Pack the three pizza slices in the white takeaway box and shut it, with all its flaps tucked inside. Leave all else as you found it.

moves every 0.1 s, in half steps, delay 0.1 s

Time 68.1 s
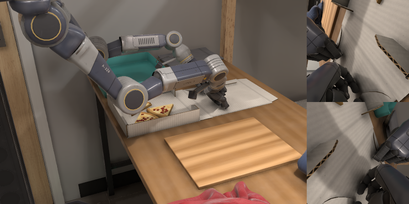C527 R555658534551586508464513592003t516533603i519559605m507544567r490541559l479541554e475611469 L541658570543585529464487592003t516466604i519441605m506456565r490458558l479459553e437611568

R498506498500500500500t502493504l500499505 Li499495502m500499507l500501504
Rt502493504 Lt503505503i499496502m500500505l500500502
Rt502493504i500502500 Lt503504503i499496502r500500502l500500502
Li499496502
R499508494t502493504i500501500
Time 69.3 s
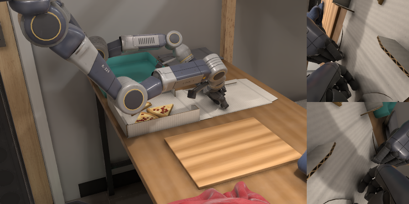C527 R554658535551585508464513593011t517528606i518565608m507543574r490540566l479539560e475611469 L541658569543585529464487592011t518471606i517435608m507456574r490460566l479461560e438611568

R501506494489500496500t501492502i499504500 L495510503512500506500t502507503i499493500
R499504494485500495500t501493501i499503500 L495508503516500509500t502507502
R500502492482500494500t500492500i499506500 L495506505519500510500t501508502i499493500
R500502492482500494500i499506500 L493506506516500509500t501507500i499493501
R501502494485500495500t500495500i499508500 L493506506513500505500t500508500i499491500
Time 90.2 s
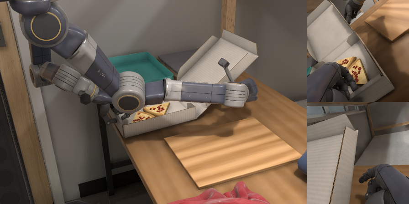C527 R564640529477557579592486537058t515497624i515597625m506544574r490540566l479539560e476610471 L463653503516598507408518464005t518468605i518440606m506456568r490460563l479461557e388627554

Li501504499m500500497r500500497
Lt500494499i500503500l500500498
Lt500494498i500504499m500500497r500500497l500500498
Lt501494499i501505499l500500498
Lt501494498i501506498r500499497l500499498
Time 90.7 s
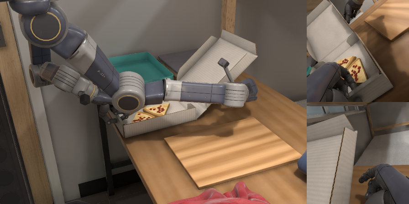C527 R564640529477557579592486537058t515497624i515597625m506544574r490540566l479539560e476610471 L463653503516598506408517464001t518465604i519443606m506455564r490460559l479461554e388627554

hold
Ll500499499
Lr500499499l500499499
R496496499498500502500
R481484496497500507500
R461472492496500509500 Li501507497r499499499l500499499
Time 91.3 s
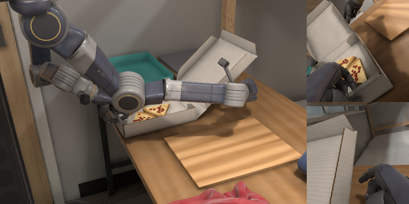C527 R564640529477557579592486537058t515497624i515597625m506544574r490540566l479539560e476610471 L463653503516598506408517464001t518465605i519443606m506455563r490459557l478459552e388627554

R448462487495500513500t501500500
R443460484495500515500e464522502
R438468481496500517500
R435478478494500518500
R433488476488498517500
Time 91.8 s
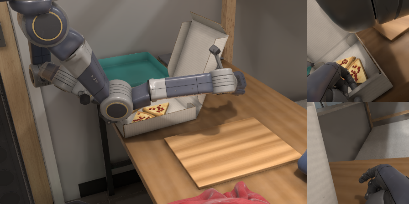C527 R551631525470557576593499537057t515499625i515597625m506544574r490540566l479539560e466616471 L463653503516598506408517464001t518465605i519443606m506455563r490458556l478458551e388627554

R433496478483498516500t501498499
R438502481479498515500t501497499
R443506484473494515500
R446510490469492515500t501494499
R452512495466492514500
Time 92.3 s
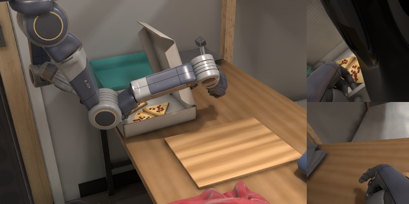C527 R534630519460565565591519536054t515502624i515597625m506544574r490540566l479539560e458621468 L463653503516598506408517464001t518465605i519443606m506455563r490458556l478458551e388627554

R456510496468490512500t500491499
R460508495469490509500
R466508495473492506500t498493499
R477506497481494504500t497495499
R487502499490496502500
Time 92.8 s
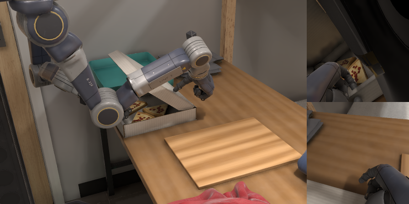C527 R522634516449576541586539534060t517495624i515597625m506544574r490540566l479539560e459620468 L463653503516598506408517464001t518465605i519443606m506455563r490458556l478458551e388627554

Rt497498500
Rt497500500
Lt500495499r500499500
Rt497502500 Lt500496499i501505497
Lt500499500i500502499
Rt497503501 Lt500501500i500499500r500501500
Rt498503501 Lt500503500i500498500
Rt498503501 Lt500503500i500497500
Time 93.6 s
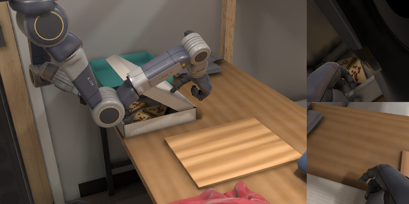C527 R521634516448577537585541534061t515494624i515597625m506544574r490540566l479539560e459620469 L463653503516598506408517464001t518465605i519443606m506455563r490457556l478458551e388627554

Rt498503500
Rt499503500 L498500498t500502500i499497500
Rt499503500 L498492498496500499500
L496484501489500498500t500504501i499496501m500500502r500500501l500501501
L497474503485500497500t500504501i500496501m500501506r500502503l501503503
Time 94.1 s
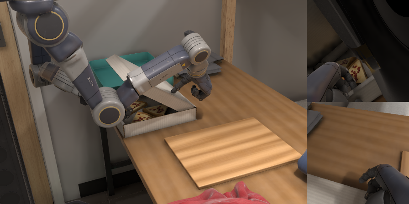C527 R521634516448577537585541534058t514497624i515597625m506544574r490540566l479539560e459620469 L463653503516599506408517464007t518468605i518439606m506455563r490458556l478458551e387627554

Rt500502500 L497468503483502496500t499505501i499495501m500502507r500501506l500501504
Rt500501500 L494466501483502496500t499504501i499495501m500501507r500501504l501501503
L489470498483500496500t499504501i499495501m500500505r500500503l501501505
L485478495485500497500t500504500i500495500m500499504r500500502l501501504
L478484493489502498500t500504500i500496500r500500502l500500504
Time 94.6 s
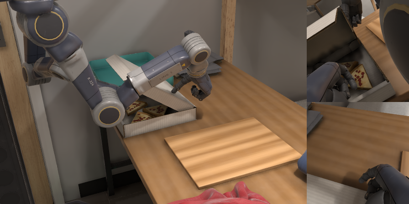C527 R521634516448577537585541534057t514498625i515597625m506544574r490540566l479539560e459620469 L461645503519598490409514462016t517475606i517431608m506457572r490460561l479461555e380626555

L473490488492502500500t499505500i499495500r500500502l500500502
Rt501500500 L468494485492500502500r500500502
L465496483494500501500t499504501i499495500r500500502
Rt501499500 L465496483494500501500t500504501i500496500r500500502
L465496483494500501500t499505502i499496502
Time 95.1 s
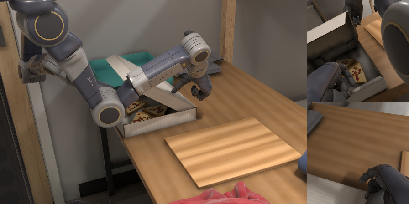C527 R521634516448577537585541534057t515498625i515597625m506544574r490540566l479539560e459620469 L454642499519596482408511462026t516482606i516424608m506456574r490460565l479461559e376625557

L468496485495502503500t500503502
L475498487495502503500t499503504i499497504
L479498490496500501500t500503504i500496505
R496504499500500498500t499499499 L487496495
R494508499 L491496496t500503504i500497505
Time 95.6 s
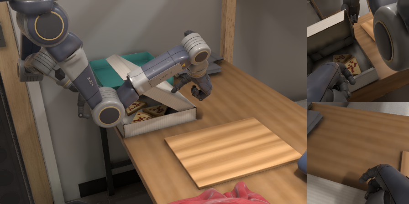C527 R521634516448577537585541534057t515498625i515597625m506544574r490540566l479539560e459620469 L447641495517596477408507462035t515487611i515418612m506456574r490460566l479461559e374624559

R492510502500498498500 L493496495498500500500t500503506i500497505
R490512502 L493496495498500498500t500502504i500498505
R490514502500498498500 L491496496t500504507i500496506
R490514502t500500501 L490494494i500498504
R492514500501500496500 L490494494498500500500t500506506i500496505
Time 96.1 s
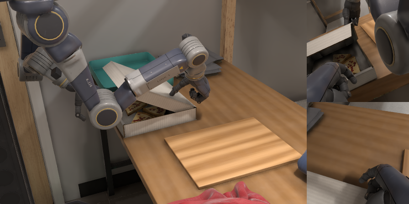C527 R519637516448578536585540535059t515496624i515597625m506544574r490540566l479539560e457621468 L445640494518595476408507461043t515492618i515413620m506456574r490460566l479461559e374624559

R491514498503500495500t500501501 L490494494t500503503i500498503
R491512498503500495500 L489496496498502498500t503505502i500495502
R491510498501500494500 L491494496t503502501i500498501
R493510497501500496500t500502500 L493496495t501505500i500496500
R496506499501500496500 L495496497t498503500
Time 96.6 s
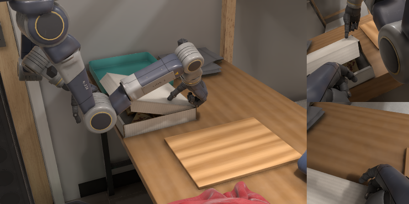C527 R518641516451579536586537536059t515496625i515597625m506544574r490540566l479539560e453623466 L443639493518595474408507462053t517499624i515406625m506456574r490460566l479461559e374624560

hold
hold
L498500498
hold
Rt499502500 L500498500
L509488504
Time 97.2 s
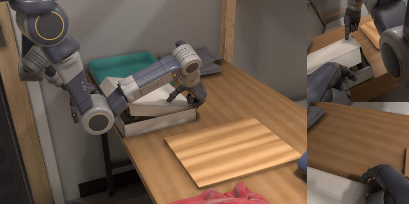C527 R517641516452580537586535536059t515496624i515597625m506544574r490540566l479539560e452623465 L442639492518595474408507462057t515502624i515404625m506456574r490460566l479461559e375624560

Rt499503500 L518480506500498500500
R498502498 L522488507
R498502498502500500500 L520502508
Rt499502501 L518514508
L516520509
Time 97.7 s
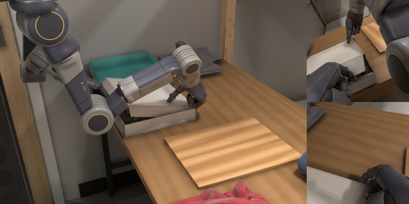C527 R517642516452580537586535536058t515498624i515597625m506544574r490540566l479539560e452623465 L447636494518595474408507461056t515502624i515406625m506456574r490460566l479461559e377625558

L518520508498500500500i500497500
L520516508498500502500
Rt500499500i501498501 L521514510498500502500i500496499
R498500500500500498500 L518510508497500505500i500495499
R496502499501500496500t500498499i500496501 L512502506494500512500i500494499
